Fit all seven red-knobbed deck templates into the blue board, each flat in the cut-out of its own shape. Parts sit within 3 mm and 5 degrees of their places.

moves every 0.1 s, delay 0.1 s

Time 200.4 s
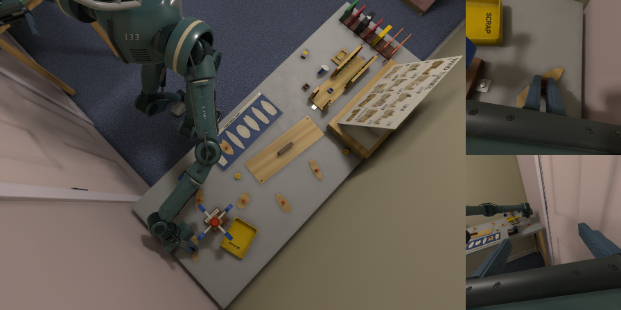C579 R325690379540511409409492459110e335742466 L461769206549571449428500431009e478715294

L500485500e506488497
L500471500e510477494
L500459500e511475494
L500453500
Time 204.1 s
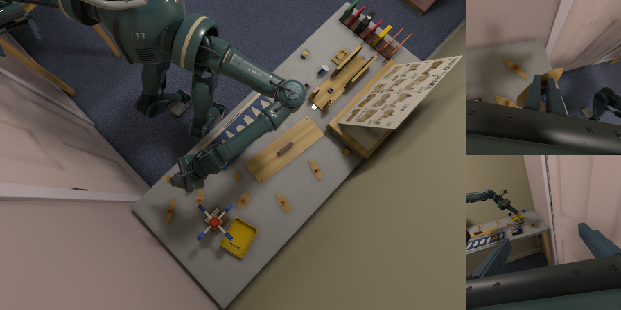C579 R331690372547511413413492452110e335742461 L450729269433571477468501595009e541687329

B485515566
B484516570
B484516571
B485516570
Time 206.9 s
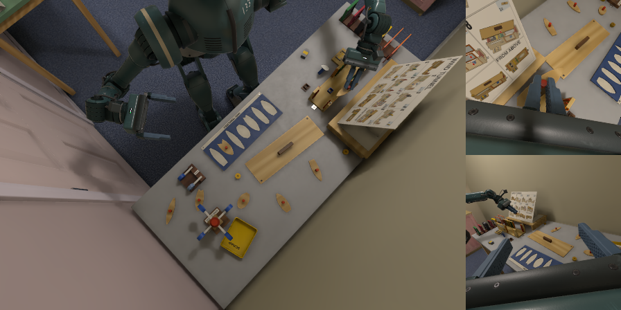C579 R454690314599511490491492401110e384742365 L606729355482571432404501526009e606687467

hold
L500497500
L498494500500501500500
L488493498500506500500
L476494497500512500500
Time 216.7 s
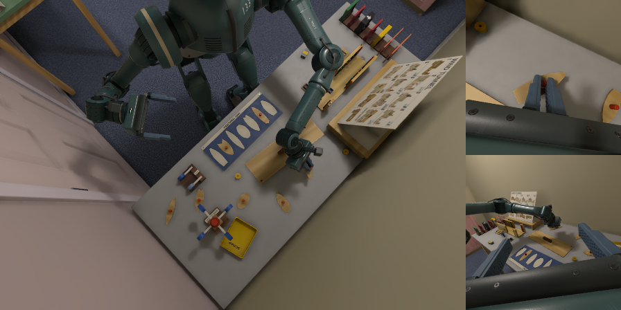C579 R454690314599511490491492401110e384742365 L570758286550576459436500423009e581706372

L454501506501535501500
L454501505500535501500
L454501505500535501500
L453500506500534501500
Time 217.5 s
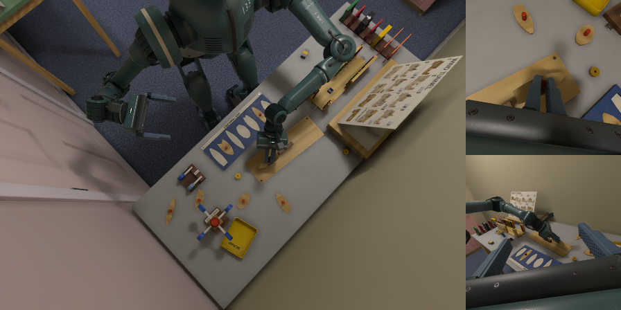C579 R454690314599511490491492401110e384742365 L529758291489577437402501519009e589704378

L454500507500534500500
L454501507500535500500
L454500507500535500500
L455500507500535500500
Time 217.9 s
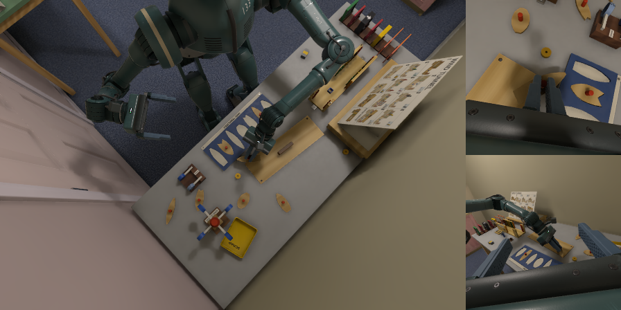C579 R454690314599511490491492401110e384742365 L511759294462577449421501561009e586701375

L455500508500535500500
L455500508500535500500
L457500508500533500500
L462501507499529501500
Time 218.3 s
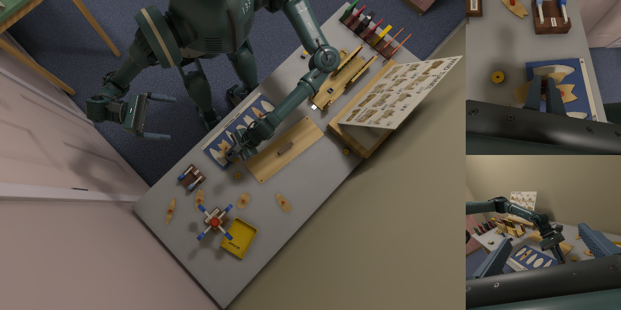C579 R454690314599511490491492401110e384742365 L491759297442577475461501592009e575704368

L475507505499520501500
L487513503499511500500
L495514501
L499512500
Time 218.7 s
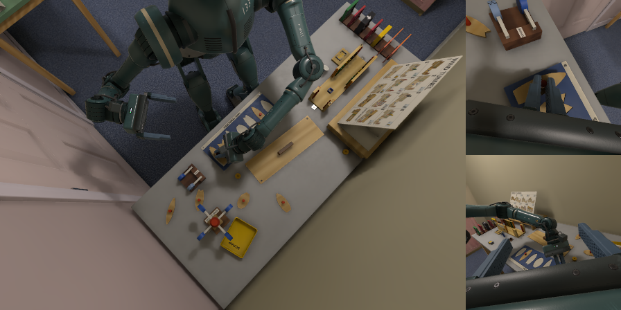C579 R454690314599511490491492401110e384742365 L482762299437577490486501599009e563709363

L500507500
L500503500
hold
hold
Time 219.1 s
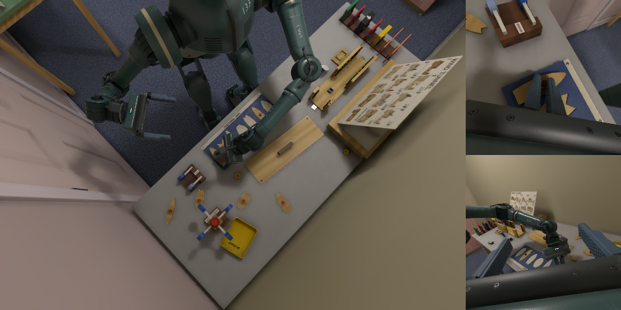C579 R454690314599511490491492401110e384742365 L481765299437577490486502599009e562711364

hold
L501500499
L501501498
L500502499
L500503500
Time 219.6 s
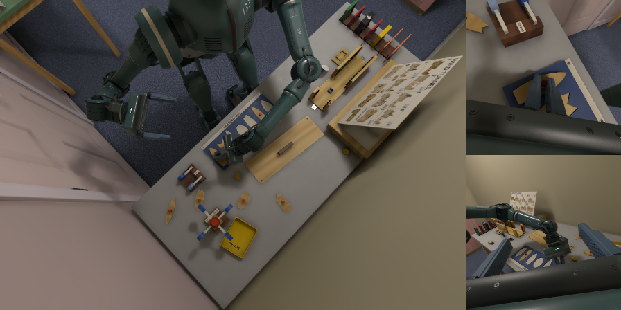C579 R454690314599511490491492401110e384742365 L482766299437577490486502599009e561711364

L500504500
L500505500
L500505500
L500504500
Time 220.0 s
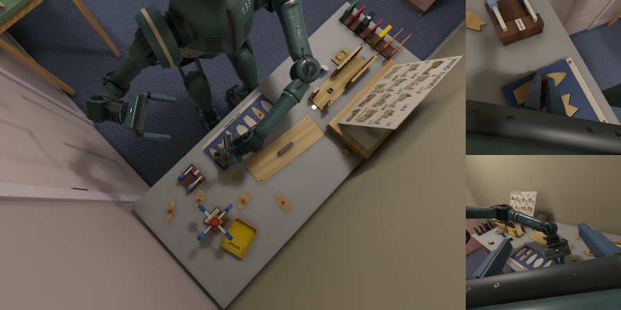C579 R454690314599511490491492401110e384742365 L482767299437577490486502599009e561712364

hold
hold
L500500500501500500511
hold
hold
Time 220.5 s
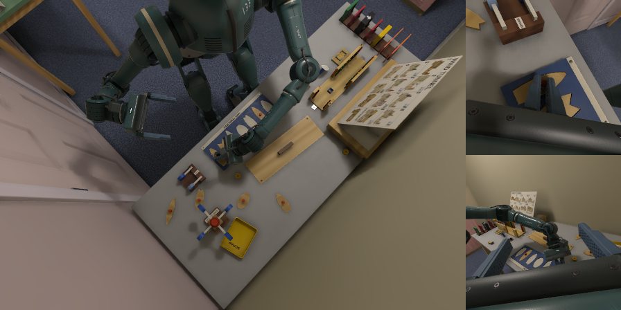C579 R454690314599511490491492401110e384742365 L482768299437577491486501599017e560713364

hold
hold
hold
R499504496500501501460 L500494500500500500517
R497510490501503503460 L501485499
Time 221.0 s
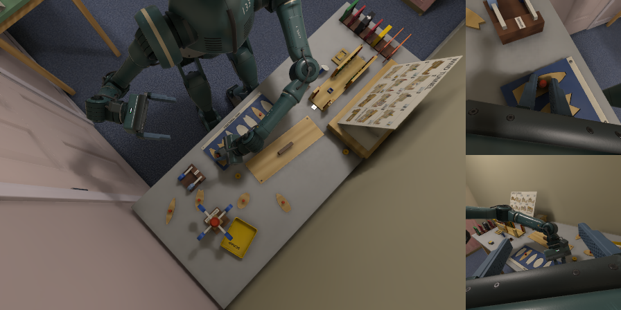C579 R454690313599511490491492401110e384742365 L482768299437577491486501599020e560713364

R494522476502506507460 L501471499
R492533463503509511460 L503460501
R489539454504511514460 L511454504
R488542450505513515460 L522452509
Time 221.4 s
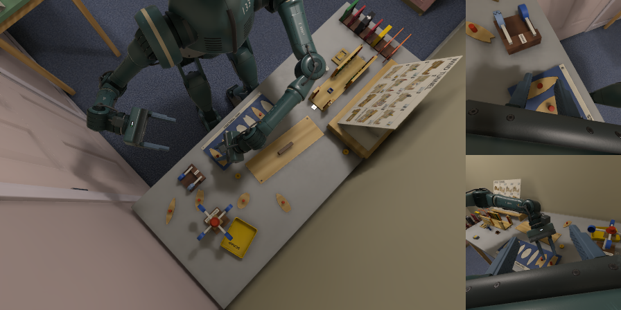C579 R451701301595524480481494402078e382740365 L483754299437577491486501599037e564706363

R487543447506514516465 L538452515
R487543447507514515500 L551453521
R488543446507514515500 L558459524
R487543446508514515500 L559468525
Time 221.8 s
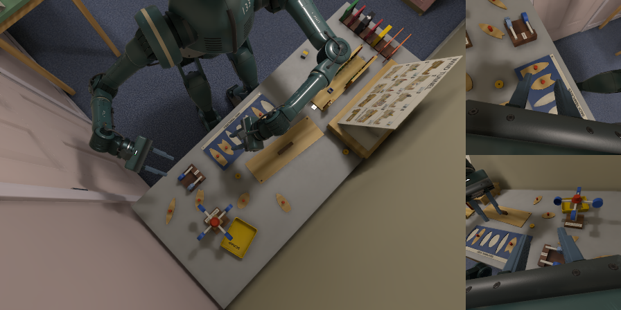C579 R445723275579550465461497408038e376730357 L504730308437577490486501599037e585694373

R488542446508513514500 L559483525
R489542447509513513500 L558494525501501499500
R490540453508512511500 L555500524
R490537460507511510500 L552501522e524500536
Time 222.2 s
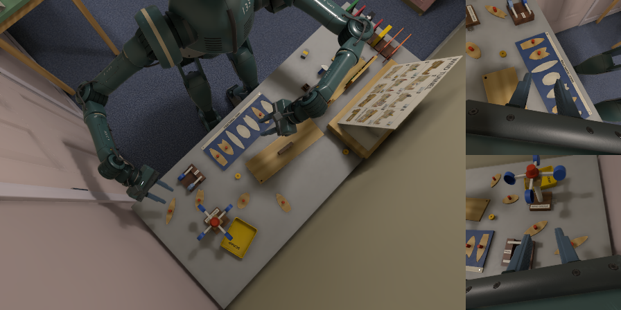C579 R440741252561568460445499416038e374716342 L530725318437577490486501599037e601693389

R493536470506508507500 L552501522e522499538
R496536481503505504500 L555501523500500500500e519499537
R499530491501503502500 L555501524
R500518497 L551500522
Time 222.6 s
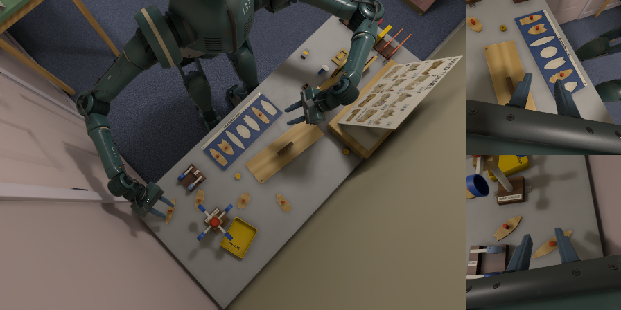C579 R437755244552575459439500421038e378716335 L551726327437577490486501599037e608693402

R500508500 L539501516
L522501509
L509501504
L503500501
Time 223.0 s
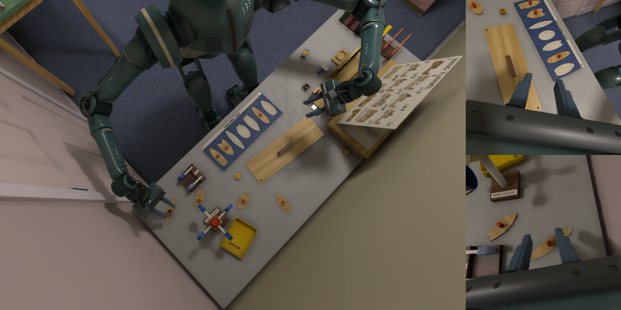C579 R437758243551575459438499422038e379718335 L565726333437577490486501599037e611693412

hold
hold
hold
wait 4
R499504499
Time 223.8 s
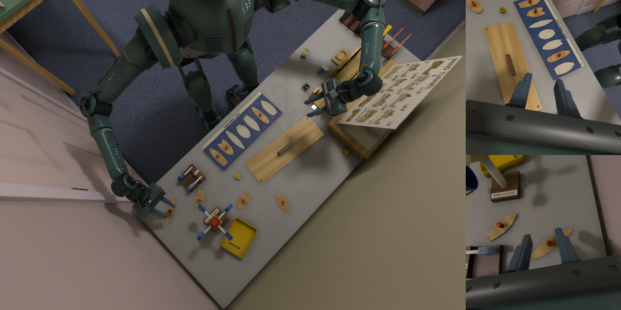C579 R437758243551575459438499422038e379718335 L565726333437577490486501599037e611693413

R498508498
R498512498
R498516499
R498518499499500501500
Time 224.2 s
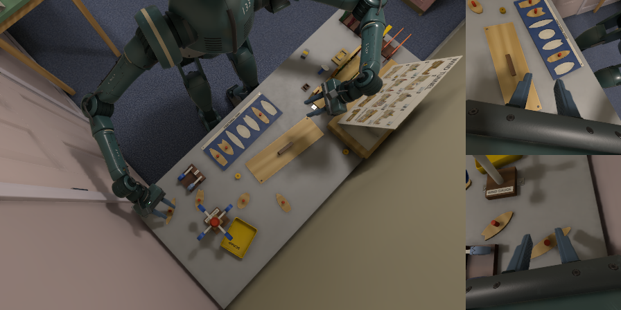C579 R436762243551575459438499422038e380719335 L565726333437577490486501599037e611693413

R498518499499500501462
R499513500
R500507500
R500503500
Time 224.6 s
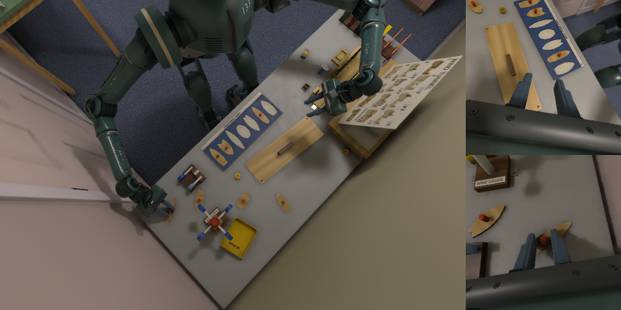C579 R436769242551575458438498422020e381722336 L565726333437577490486501599037e611693413

hold
hold
R500495500
R500487501
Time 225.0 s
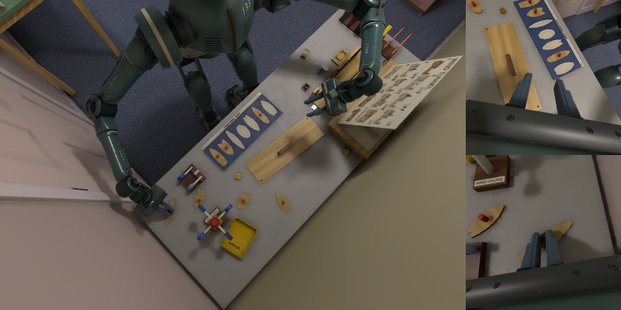C579 R436769242551575458438498422010e382723336 L565726333437577490486501599037e611693413

R503471503500499500500
R509461509500496500500
R520462523500490500500
R532471536500485500500
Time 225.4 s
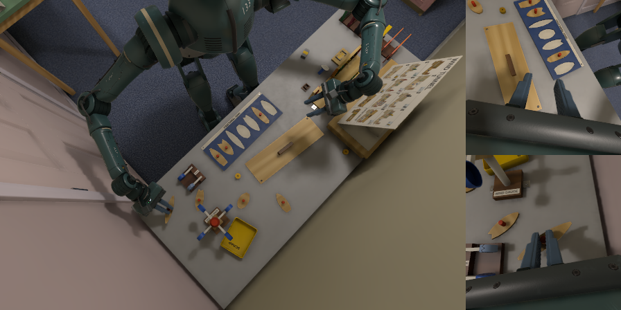C579 R441754247554575462444498417010e377714336 L565726333437577491486501599037e611693413

R539484545500482500500
R543494549500481499500e499503504
R545498551501480499500
R545500551501479499500
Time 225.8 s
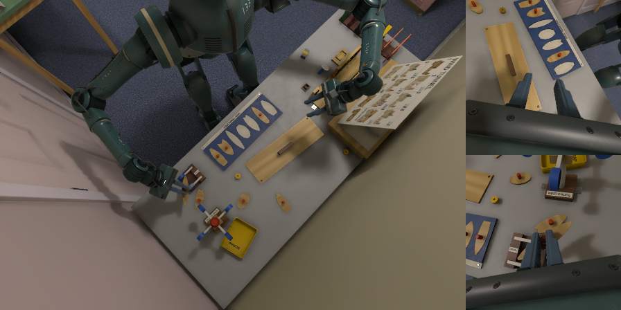C579 R457750266561575476465498406010e375713337 L565726333437577491486501599037e611693413

R545500551500479499500
R545499551500480499500
R544499551500480500500
R544499551500479500500e525526488
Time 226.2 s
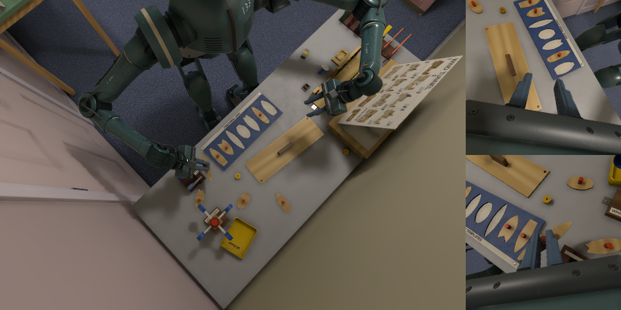C579 R479750291566575499500498400010e381719334 L565726333437577491486501599037e611693413

R544499550500479499500
R543500549501480499500
R537504543501483500500
R529510534500487500500
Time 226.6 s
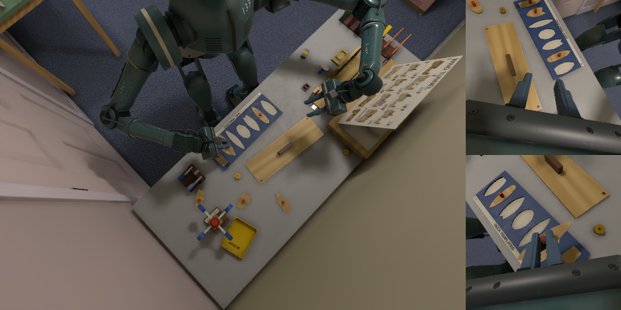C579 R496750310564575516526499403010e392728329 L565726333437577491486501599037e611693413

R517523521500492500500
R507533508
R501529502
R500518500
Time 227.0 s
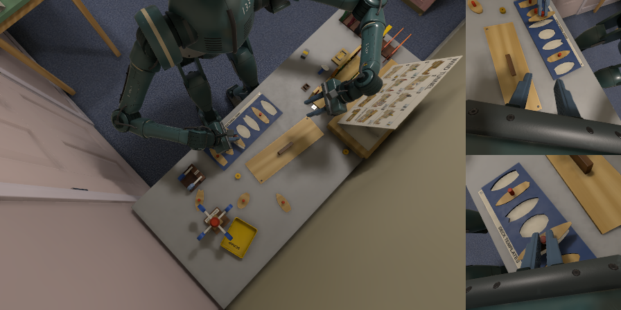C579 R502762318562575523536499407010e399736330 L565726333437577491486501599037e611693413

R500508500
R500502500
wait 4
R499500499
hold
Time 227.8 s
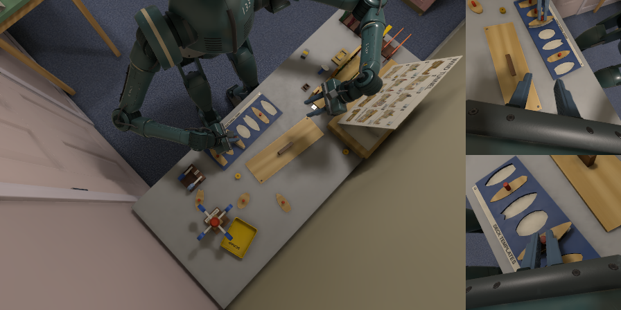C579 R502764318562575523535499406010e399736331 L565726333437577490486501599037e611693413

hold
hold
R500502501
R499504501
R499505500
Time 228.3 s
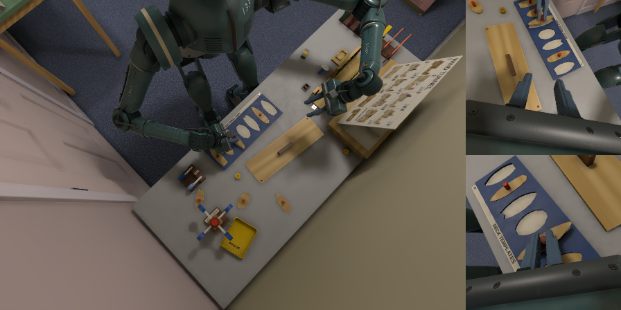C579 R502765318562575523535499406010e399736331 L565726333437577490486501599037e611693413

R499505500
R500506500
R500506500
R500504500
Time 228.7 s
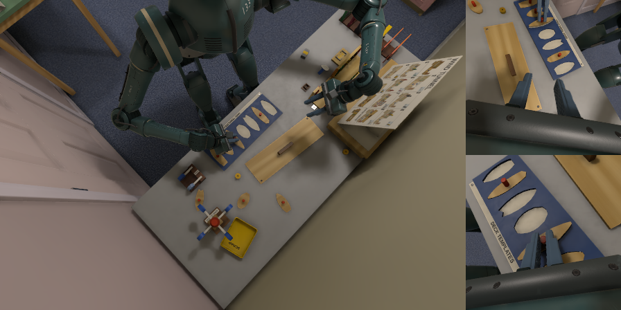C579 R502767318562575523535499406010e398737332 L565726333437577490486501599037e611693413

R500503500
hold
R500501500
hold
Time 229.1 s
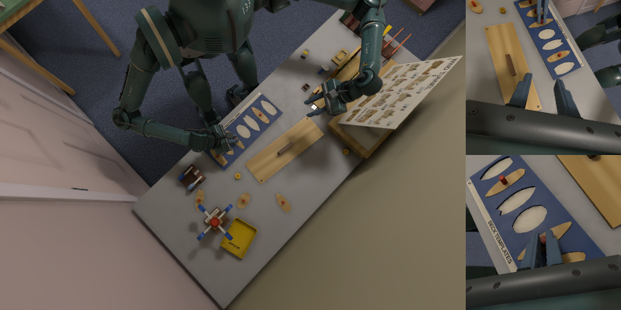C579 R502768318562575523535499406010e398737332 L565726333437577490486501599037e611693413

hold
R500500500500500500510
hold
hold
hold
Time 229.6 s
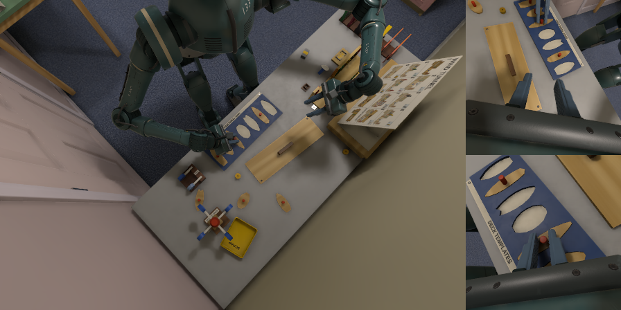C579 R502769318562575523535499406020e398737332 L565726333437577490486501599037e611693413

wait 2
R500494500500500500518
R500487499
R496476493500504500500
R492469485500509501500e493490495
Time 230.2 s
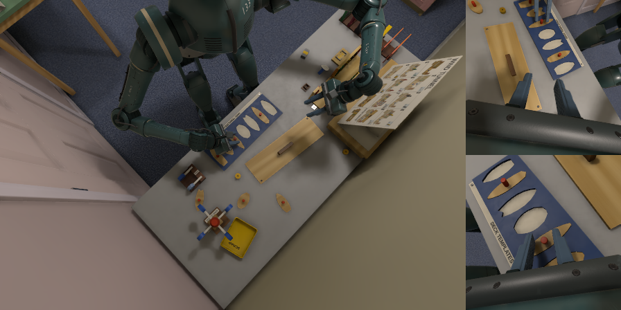C579 R501765317562575522535499406038e398735331 L565726333437577490486501599037e611693413

R484477470499517502500 L499500500
R476490456499525503500
R471497448500530504500
R469500444501532504500
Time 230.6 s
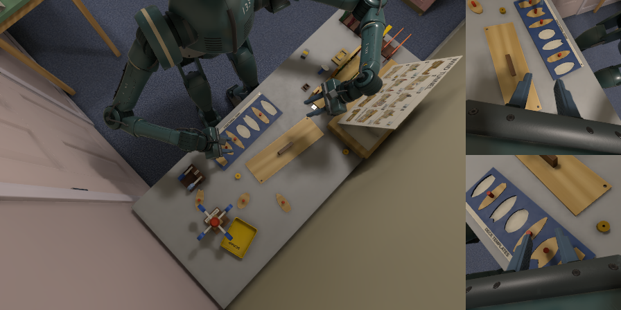C579 R493756302563578502505499400038e390729331 L565726333437577490486501599037e611693413

R468501443501533504500
R468501444501533505500
R468501444501533505500
R468501445501532504500e507503495
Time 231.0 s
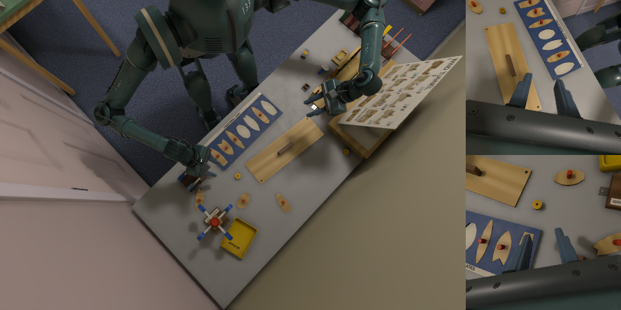C579 R481756280554581478462500407038e387726331 L565726333437577490486501599037e611693413

R470501449502530503500
R473502455502527503500
R482508469502518502500
R491514484501510501500
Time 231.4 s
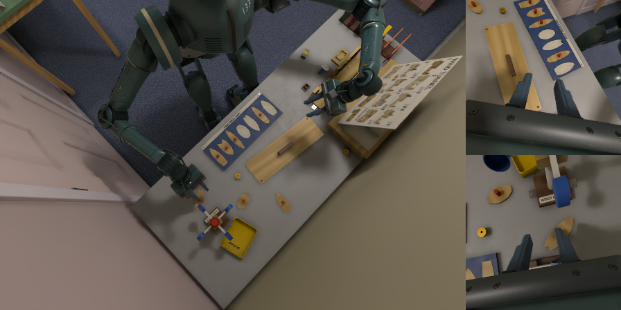C579 R467756258536584459425499434038e391727328 L565726333437577490486501599037e611693413

R497515494500504501500
R499512499
R500507500
hold
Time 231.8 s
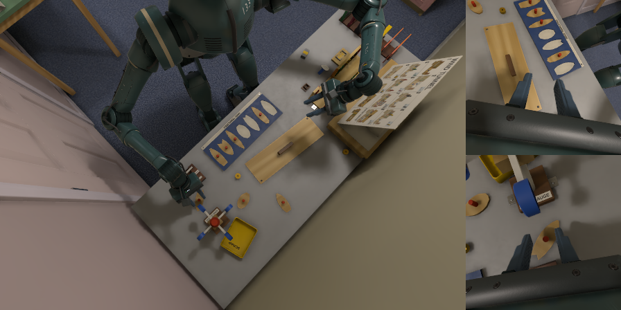C579 R464762253531585457420499441038e393729328 L565726333437577490486501599037e611693413

hold
hold
hold
R500505500
R500510500
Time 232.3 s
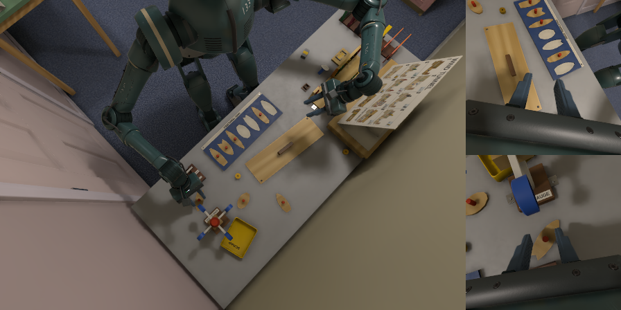C579 R464762253531584457420499440038e393729328 L565726333437577490486501599037e611693413

R500514500
R500514500500500500462
R500510500
R500506500
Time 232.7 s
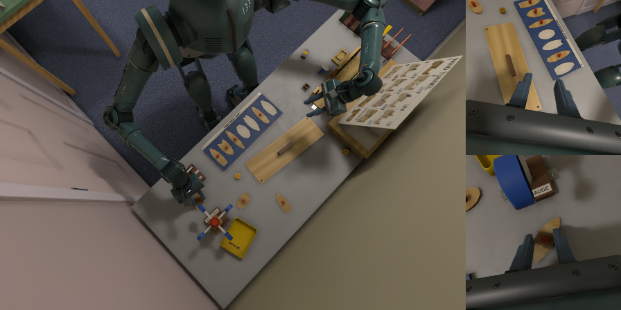C579 R464768253531585457420499440028e394730329 L565726333437577490486501599037e611693413

R500503500
hold
hold
hold
R500494500
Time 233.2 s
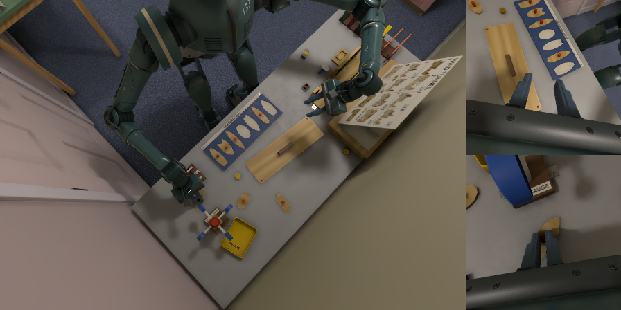C579 R464769253531585457420499440010e394731330 L565726333437577490486501599037e611693413

R501486500
R501471500
R500459500
R500453500
